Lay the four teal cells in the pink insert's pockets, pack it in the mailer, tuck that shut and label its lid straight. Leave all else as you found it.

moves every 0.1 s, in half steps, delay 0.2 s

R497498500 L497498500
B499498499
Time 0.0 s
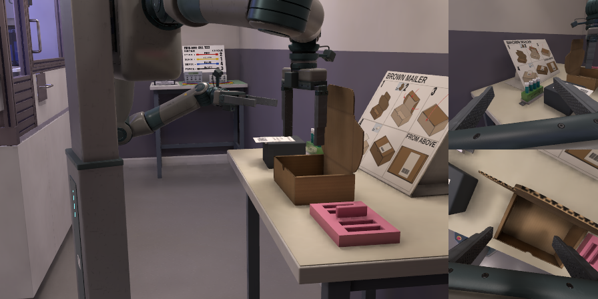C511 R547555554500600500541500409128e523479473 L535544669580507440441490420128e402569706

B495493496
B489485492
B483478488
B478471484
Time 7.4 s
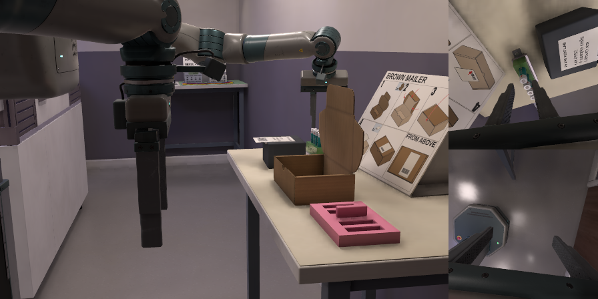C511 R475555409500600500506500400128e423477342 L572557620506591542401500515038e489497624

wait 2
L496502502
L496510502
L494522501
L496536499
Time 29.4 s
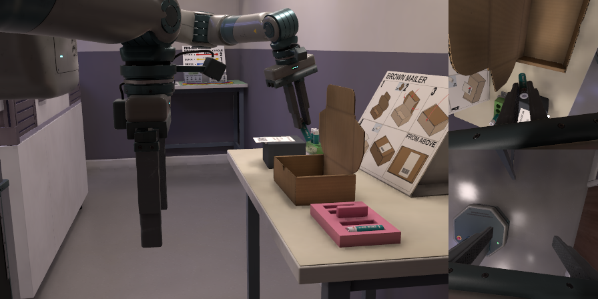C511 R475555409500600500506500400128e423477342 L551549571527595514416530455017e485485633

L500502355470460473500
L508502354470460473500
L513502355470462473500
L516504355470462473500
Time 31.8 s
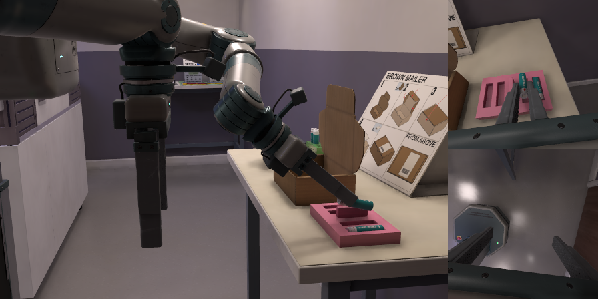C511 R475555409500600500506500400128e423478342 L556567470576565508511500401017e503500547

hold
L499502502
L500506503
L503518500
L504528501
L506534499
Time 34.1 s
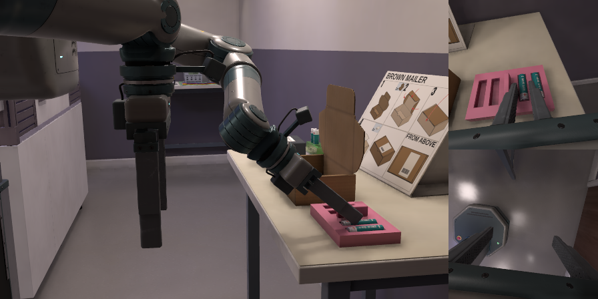C511 R475555409500600500506500400128e423478342 L558574470576565508511500401024e501504546

L499422577515520513500
L497438611522530521500e535420624
L493452634527536524500e530414643
L493462644528538526500e519414653
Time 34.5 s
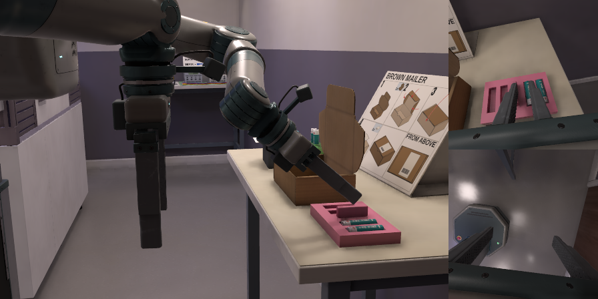C511 R475555408500600500506500400128e423478342 L558563476574567506505505400024e506495557

L489468649528540526500e508420651
L486474649528540528500e497422648
L483476649528540528500e488424640
L482480651528540528500e479424638
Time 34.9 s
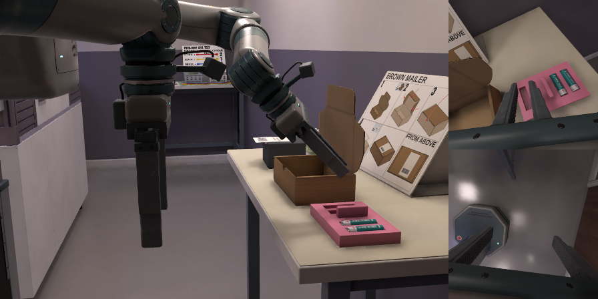C511 R475555409500600500506500400128e423478342 L557557500564576502480519404024e508482580

L480482654528540528500e472426632
L480486654528540528500
L478486656528538528500
L478490656527538527500
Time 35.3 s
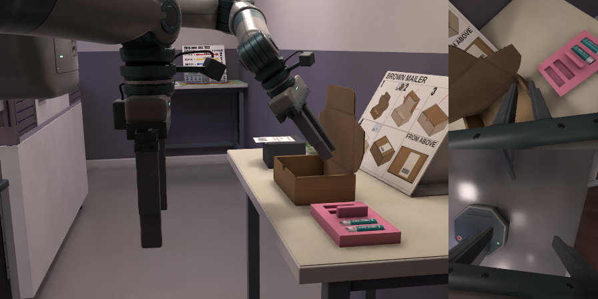C511 R475555409500600500506500400128e423478342 L555555520555584502460528413024e504471601

L478490656527538527500e452446603
L480492654527540527500e451446592
L485494653528540528500
L491496653530540527500
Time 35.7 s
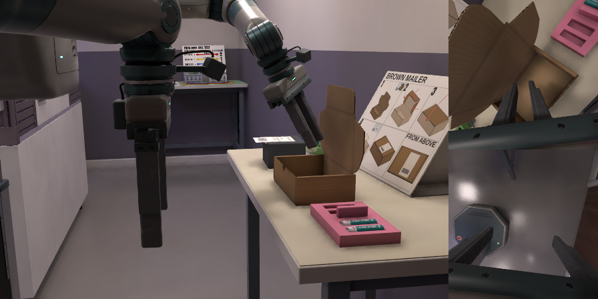C511 R475555409500600500506500400128e423477342 L552553543543590504439532428024e496462618

L496498652530540527500
L502500652528540526500
L508500651527540527500e469480541
L515502649527538527500
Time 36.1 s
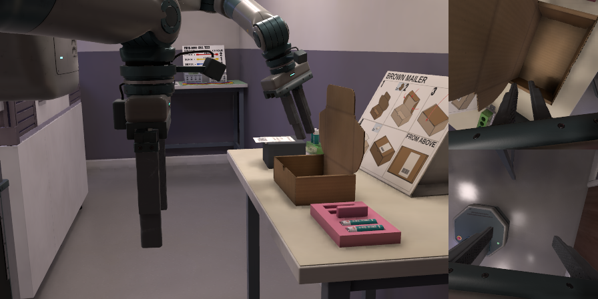C511 R475555409500600500506500400128e423477342 L551553566531594510421532447024e489457629

L523504648530540527500
L530506646530540527514
L537510644530540527500
L545510643528540526500
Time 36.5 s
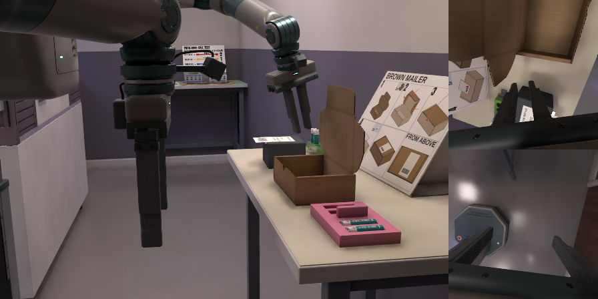C511 R475555409500600500506500400128e423477342 L553554589520596519408525469028e485455634

L551512643528540526500
L558514641528540526500e524520471
L562514639529540524500
L559526624528536523500
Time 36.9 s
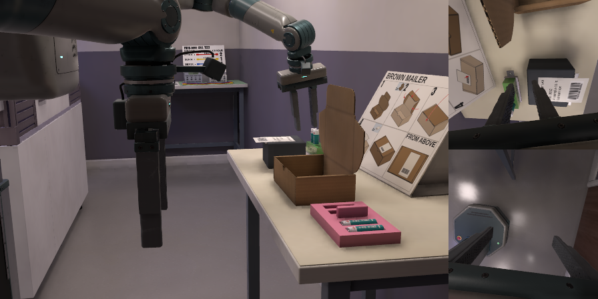C511 R475555409500600500506500400128e423477342 L560556611512595529401514493038e486458633

L548544599522528518500
L534556566517520511500
L518556538
L507542516
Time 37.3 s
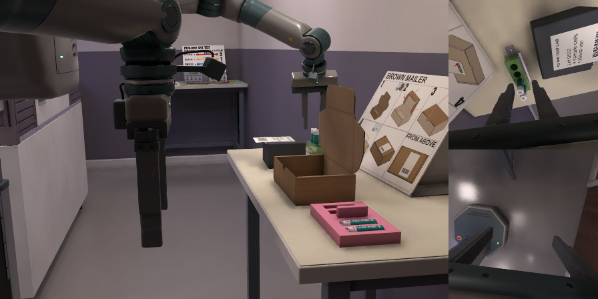C511 R475555409500600500506500400128e423477342 L569560629506592539401502511038e491464627

hold
L499510502
hold
hold
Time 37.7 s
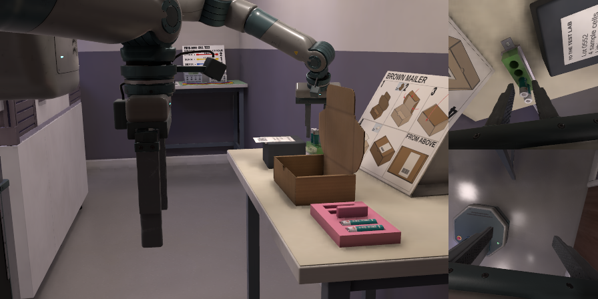C511 R475555409500600500506500400128e423477342 L571567632506591542401500515038e492468625

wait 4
L498500499
hold
hold
hold
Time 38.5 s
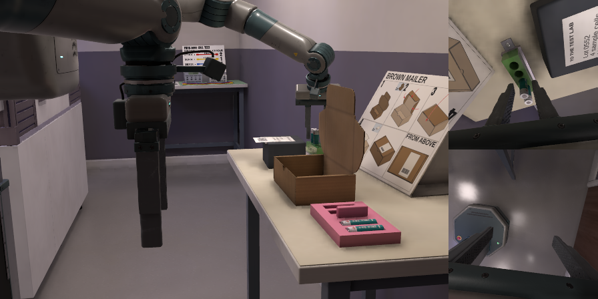C511 R475555409500600500506500400128e423477342 L571567632507590542401500515038e493468625

hold
L496498502500500500462
hold
hold
hold
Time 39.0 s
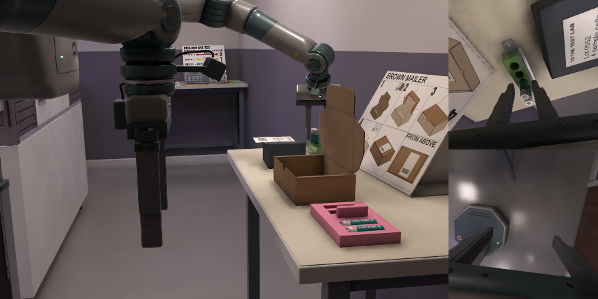C511 R475555409500600500506500400128e423477342 L571568632507590542401500515017e493468625

L499492502
L499480502
L496458499498500499500
L494430495498498499500
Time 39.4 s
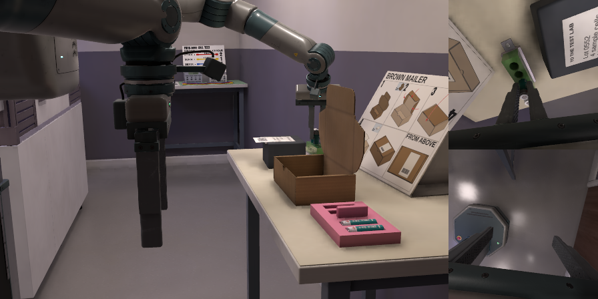C511 R475555409500600500506500400128e423477342 L571567632506590542401500515017e493468625

L480418474492492494500
L462424443486482489500
L442442413478472482500e468446539
L430460393475464477500
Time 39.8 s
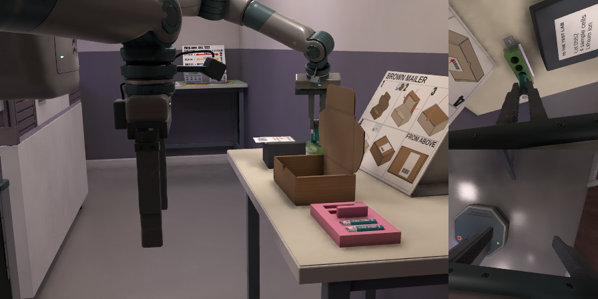C511 R475555409500600500506500400128e423477342 L569557628508591540401503512017e490460629

L425474384473462476500
L426482379471460476500
L431486376471460476500
L438488374471460476500
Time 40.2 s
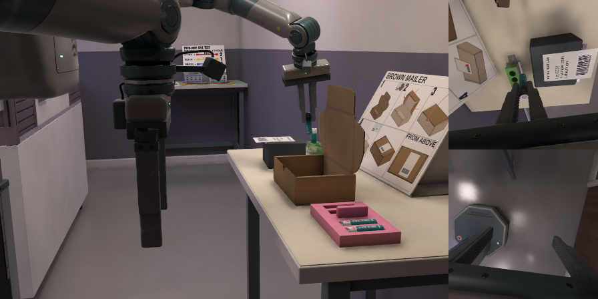C511 R475555409500600500506500400128e423477342 L559551612513594530402516492017e484454635

L444490373471460476500e494498508
L450492371469460475500e500500500
L457492369469460475500e509502489
L466494368470462473500e518506478
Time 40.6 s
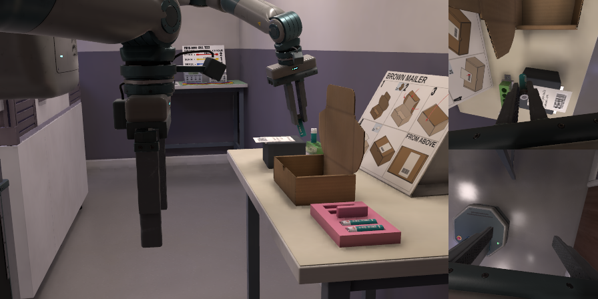C511 R475555409500600500506500400128e423477342 L550550592521596520409526469017e482453637

L473494366472462474500
L480496367472462474500
L487496365469460475500
L492498364470460473500
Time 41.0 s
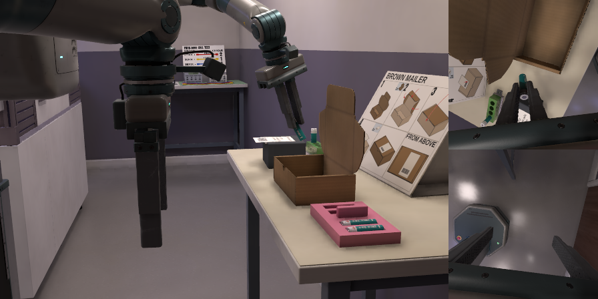C511 R475555409500600500506500400128e423477342 L546549569533594510423533444017e485454633

L499500362470460473500e551538431
L505502362470462473500e553540422
L512502360470462473500e555548411
L513504361470462473500e554552402
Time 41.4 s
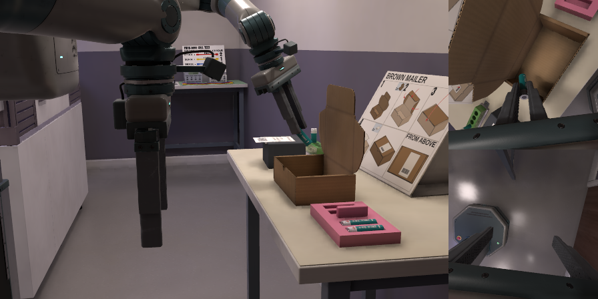C511 R475555409500600500506500400128e423477342 L547549549544590505442532425017e493459624

L516504361470460473500e554558394
L518504362470460473500e549562387
L516508363470460473500e544568381
L515510365472460472500e539570371
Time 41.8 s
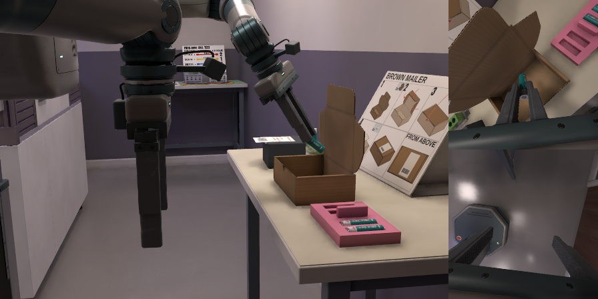C511 R475555409500600500506500400128e423478342 L549550530554584502460528412017e501467609

L514514366472462472500
L514518369472462472500
L512526372472462472500
L511534377472462472500
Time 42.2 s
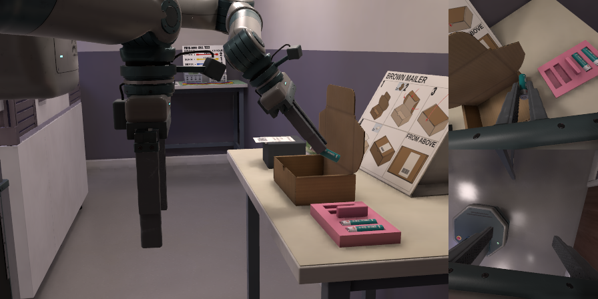C511 R475555409500600500506500400128e423478342 L552553509565576503483518403017e507478589

L506546389472464474500e494588366
L504558407477468478500e487580381
L501562433483476483500e488552405
L500556462e491530433
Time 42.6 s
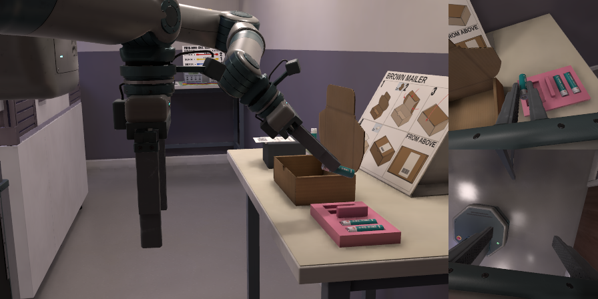C511 R475555408500600500506500400128e423478342 L554559491573568507504505400017e507491569

L498540483495494493500e495512462
L498522496e498502480
hold
hold
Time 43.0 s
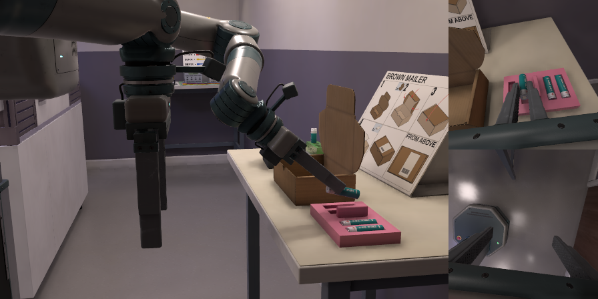C511 R475555409500600500506500400128e423478342 L554567486576564508511500401017e506495561

hold
hold
L499502502
L502508501
L503518503
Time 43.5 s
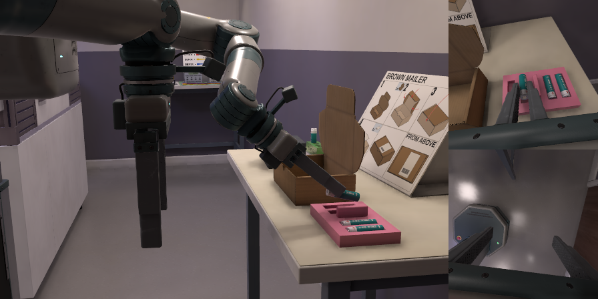C511 R475555409500600500506500400128e423478342 L555567486576564508511500401017e506495561

L507528504
L509534505
L509536505
L506530502e496512489
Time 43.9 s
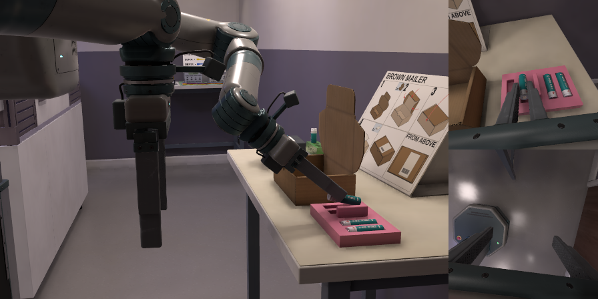C511 R475555409500600500506500400128e423478342 L556571486576564509511501401017e505497560

L506522502498500499500e499500489
hold
hold
hold
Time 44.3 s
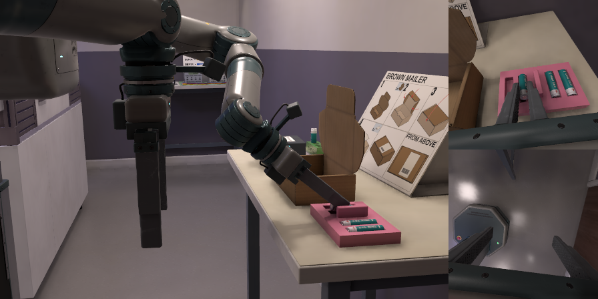C511 R475555409500600500506500400128e423478342 L557575486576564508511500401017e505498559

hold
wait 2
L497500503500500500510
L497500503500500500507
hold
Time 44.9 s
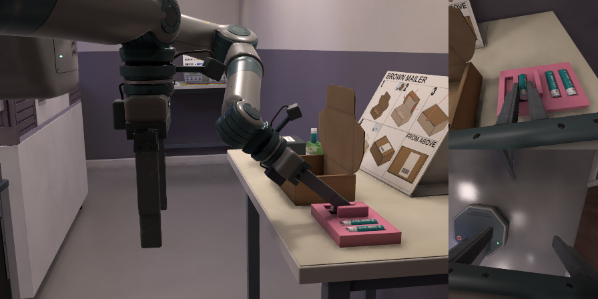C511 R475555409500600500506500400128e423478342 L557575486577564508511500401019e505498559

hold
L499490502
L499480502
L499460502
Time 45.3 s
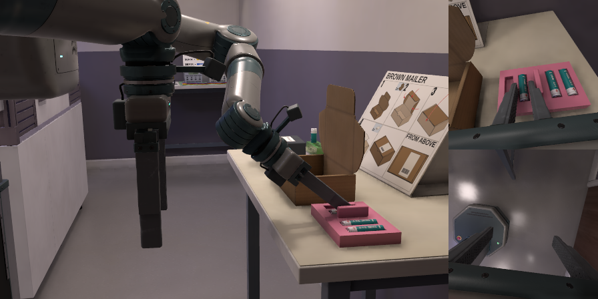C511 R475555409500600500506500400128e423478342 L557576486577564508511500401024e505498559

L498436506502502501500
L499420523505508507500
L501414552511518512500e521416566
L501426584519526518500e519402593
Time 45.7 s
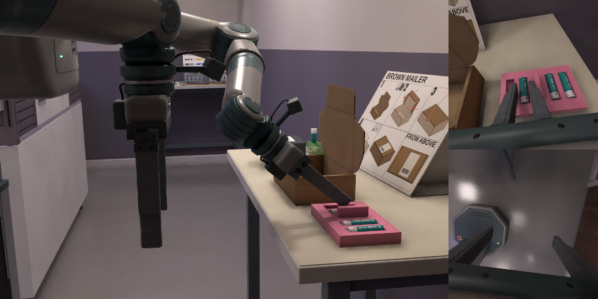C511 R475555409500600500506500400128e423478342 L557568487576564508510501400024e506493561

L499440605523532522500
L494454617527536524500
L491464625527536524500
L487472626525538526500e485418625
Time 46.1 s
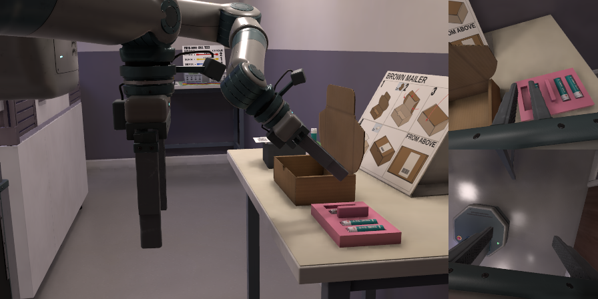C511 R475555409500600500506500400128e423478342 L557559498571570505497510401024e508479577

L484478629525538526500
L482482633527538527500
L480486634527536527500e465430611
L479488636527536527500e461432605
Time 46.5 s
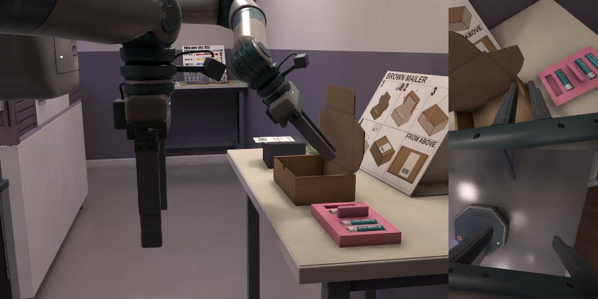C511 R475555409500600500506500400128e423478342 L556555520561579501472523407024e505467597

L479490636525536526500e457434597
L478492637527538524500e454440591
L479494638527538524500e453444583
L482494638528538526500
